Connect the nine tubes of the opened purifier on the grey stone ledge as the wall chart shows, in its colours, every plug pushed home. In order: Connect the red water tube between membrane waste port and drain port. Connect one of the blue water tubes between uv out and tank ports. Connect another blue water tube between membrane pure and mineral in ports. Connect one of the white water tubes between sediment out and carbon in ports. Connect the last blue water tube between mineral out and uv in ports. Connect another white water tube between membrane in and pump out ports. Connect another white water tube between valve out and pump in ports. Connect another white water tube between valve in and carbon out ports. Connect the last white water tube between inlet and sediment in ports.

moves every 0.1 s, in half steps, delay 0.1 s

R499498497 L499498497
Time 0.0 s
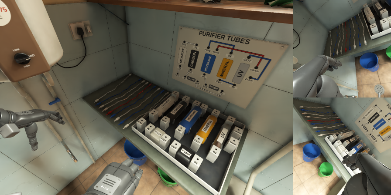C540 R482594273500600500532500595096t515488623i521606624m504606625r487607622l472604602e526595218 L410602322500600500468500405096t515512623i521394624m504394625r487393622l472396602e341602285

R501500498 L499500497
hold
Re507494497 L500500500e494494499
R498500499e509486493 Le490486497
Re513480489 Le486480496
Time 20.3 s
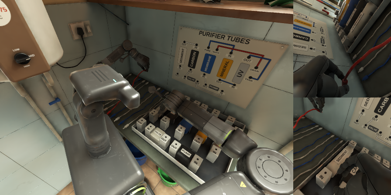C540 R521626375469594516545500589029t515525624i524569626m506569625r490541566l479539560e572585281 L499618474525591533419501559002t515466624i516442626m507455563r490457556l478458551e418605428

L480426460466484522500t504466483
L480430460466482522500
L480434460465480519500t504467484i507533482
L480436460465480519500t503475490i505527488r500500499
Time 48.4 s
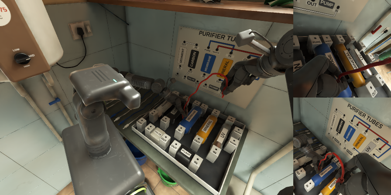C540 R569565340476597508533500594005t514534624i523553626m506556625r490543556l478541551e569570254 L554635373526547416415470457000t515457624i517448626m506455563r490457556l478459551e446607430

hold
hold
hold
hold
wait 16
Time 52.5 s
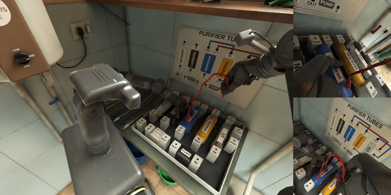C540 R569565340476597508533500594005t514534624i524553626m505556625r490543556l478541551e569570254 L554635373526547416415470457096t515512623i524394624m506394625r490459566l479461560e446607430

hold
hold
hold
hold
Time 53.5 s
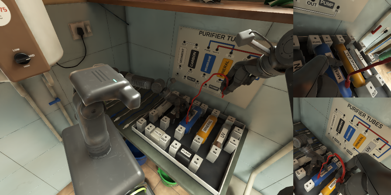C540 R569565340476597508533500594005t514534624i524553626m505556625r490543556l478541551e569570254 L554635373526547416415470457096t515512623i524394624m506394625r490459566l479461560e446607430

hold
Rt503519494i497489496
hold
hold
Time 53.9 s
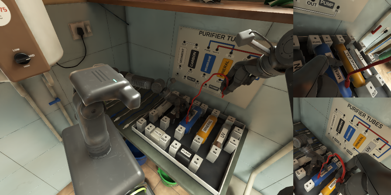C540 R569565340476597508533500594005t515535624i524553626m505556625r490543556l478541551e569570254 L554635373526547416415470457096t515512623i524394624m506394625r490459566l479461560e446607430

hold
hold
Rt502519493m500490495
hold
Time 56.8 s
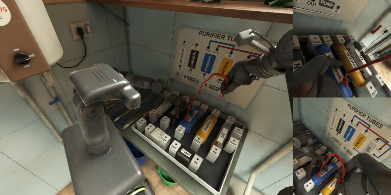C540 R569565340476597508533500594005t515535624i524553626m505556626r490543556l478541551e569570254 L554635373526547416415470457096t515512623i524394624m506394625r490459566l479461560e446607430

L499498497503502502500t500490501i500512501m500512500
L502498497507502504500t500487500i500511500m500512500
L502498497508504502500t500488500i500511500m500512500
L503500495510504503500t500488500i500511500m500512500
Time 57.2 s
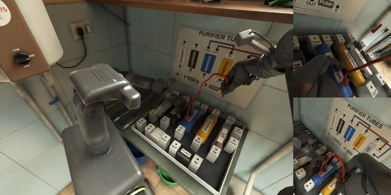C540 R569565340476597508533500594005t515535624i524553626m505556626r490543556l478541551e569570254 L555635373525549416415469457079t515501624i524407626m506406625r490459566l479461560e447607429

L503500495508504502500t500487500i500511500m500512500
L503500495509504505500t500488500i500511500m500512500
L502500497507504504500t500490500i500512500m500512500
L500500496509504505500t500491500i500505500m500505500
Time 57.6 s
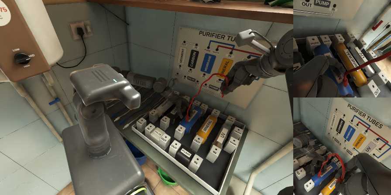C540 R569565340476597508533500594004t515535624i524553626m505556626r490543556l478541551e569570254 L555635373522554419415470457049t515485624i524421626m506422625r490459566l479461560e449605429

L502498497510502503500t500498500i500506500m500505500
L502498497510502503500t500497500
L502498497507502504500m500501500
L501500494507504504500t500490498i499505499m500504499r500500498l500500498
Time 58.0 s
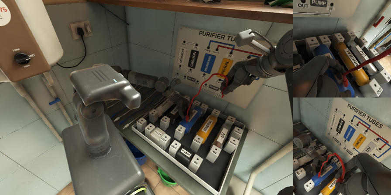C540 R569565340476597508533500594004t515535624i524553626m505556626r490543556l478541551e569570254 L556636372519559421415470457034t515479624i524430626m506429625r490459566l479461560e452604428

L503500495509504505500t500499500i500501500m500501500r500501500l501500500
L503500495510504503500t499500500i500499500r500500501
L502500497508504502500t500503501r500500501l500500501
L500500496508504502500
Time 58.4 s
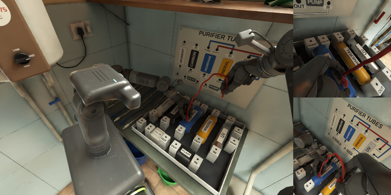C540 R569565340476597508533500594004t515535624i524553626m505556626r490543556l478541551e569570254 L557636372515563424415469458028t515475624i523432626m506431625r490460566l479461559e454602428

hold
L499498497503500502500
hold
hold
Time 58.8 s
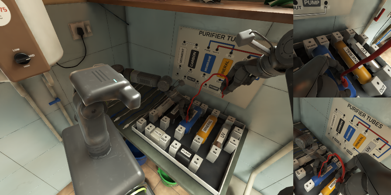C540 R569565340476597508533500594004t515535624i524553626m505556626r490543556l478541551e569570254 L557637372513566426414470458030t515476625i524431626m506431625r490460566l478461560e456601427

hold
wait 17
L500498500500502500500
L499498502t500496500i500504500m500502500
Lt500494500i500506500m500505500
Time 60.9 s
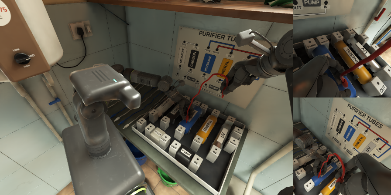C540 R569565340476597508533500594004t515535624i524553626m505556626r490543556l478541551e569570254 L557637372513566426414470458030t515476625i524431626m506431625r490460566l478461560e456601427

Lt500494500i500506500
Lt500495500i500506500m500505500
Lt500496500i500506500m500505500
Lt500495500i500506500m500505500
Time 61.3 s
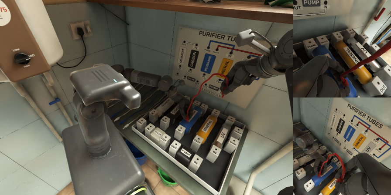C540 R569565340476597508533500594004t515535624i524553626m505556626r490543556l478541551e569570254 L557637372512566426414470459018t515469625i524437626m506436625r490460566l478461560e456601427

Lt500495500i500506500m500505500
Lt500495500i500506500m500505500
Lt500500499i500501499m500505500
Lm500505500
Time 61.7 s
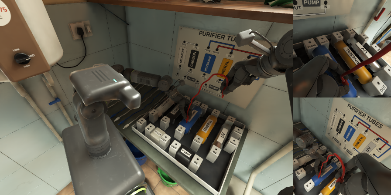C540 R569565340476597508533500594004t515535624i524553626m505556626r490543556l478541551e569570254 L557637372512566426414470459009t515466625i524442627m506442625r490460566l478461560e456601427

Lt501492498i499506498m500501499
Lt501484496i499509498m500502498r500500498l501500498
Lt501482495i498510498m500504497r500500497
Ll501500497
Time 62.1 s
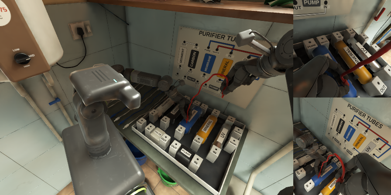C540 R569565340476597508533500594004t515535624i524553626m505556626r490543556l478541551e569570254 L557637372512566426414469459007t515466625i525443626m506444625r490460566l479461560e456601427

Li497511496m499507496r500500497
Lt503485495r500500497l501500497
Lt504485495
Lm500506497r500500497l500500498
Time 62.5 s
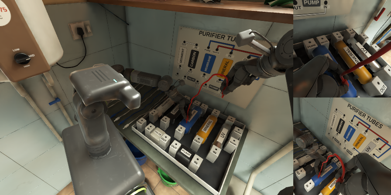C540 R569565340476597508533500594004t515535624i524553626m505556625r490543556l478541551e569570254 L557637372512566426414470459006t513464624i525444626m506443625r490460562l479461556e456601427

Lt504484495l500500498
Lr500499497l500500498
Lm500507497l500499498
Lt504483494i497511496l500499498
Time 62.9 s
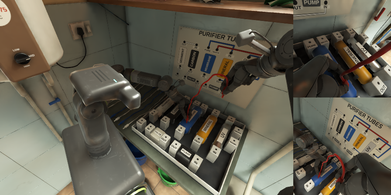C540 R569565340476597508533500594004t515535624i524553626m505556626r490543556l478541551e569570254 L557637372512566426414469459006t514465625i525444626m506444625r490460559l479461554e456601427

Lr499499498
Lt504482494l500499499
Lr500499499
Lt505482494i497512495m499508496r500498499l500499499
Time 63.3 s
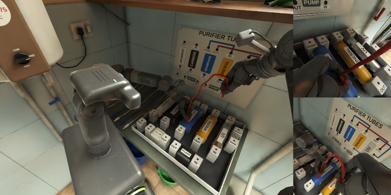C540 R569565340476597508533500594004t515535624i524553626m505556626r490543556l478541551e569570254 L557637372512566426414470459006t514464624i525444626m506443625r490459556l479459552e456601427

hold
hold
Lt504481493i496513495
Lm500506497
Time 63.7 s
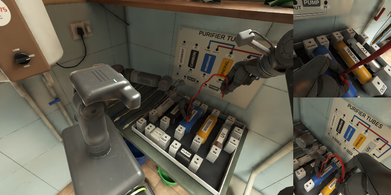C540 R569565340476597508533500594004t515535624i524553626m505556626r490543556l478541551e569570254 L557637372512566426414470459005t515464625i526444626m506445624r490457556l478458551e456601427

hold
Li496514495
hold
hold
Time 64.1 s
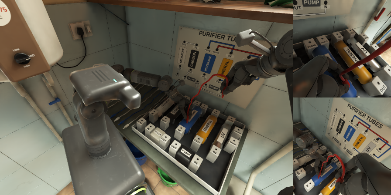C540 R569565340476597508533500594004t515535624i524553626m505556626r490543556l478541551e569570254 L557637372512566426414470459005t515464624i525443626m506445624r490457556l478458551e456601427

hold
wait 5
Lt504481493i495515494
hold
hold
